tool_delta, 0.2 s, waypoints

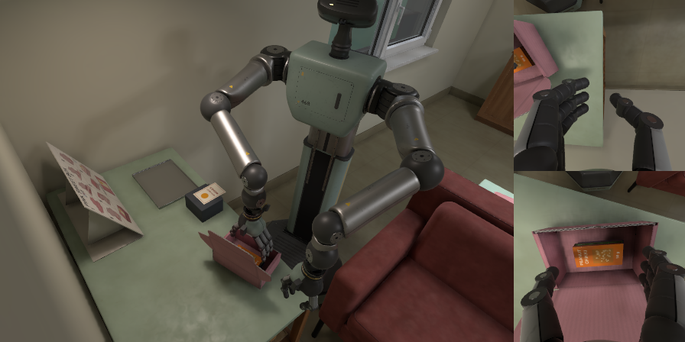R 39 936 691, 0 100 -1, 84 -1 -54, 126, tips 0 -73 144, 23 71 147, 0 71 146, -23 71 146. L 180 882 467, -9 100 3, 55 8 -83, 31, tips 0 25 145, 23 -24 146, 0 -24 146, -23 -24 147. Base. Camera 1824, 4 65 75, 100 -7 0

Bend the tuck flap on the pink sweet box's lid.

R496481492495498488483t500510501i500492500m500490501r500490501 L487471485522480524513t500507500i500493500m500493500r500493500 B500500500
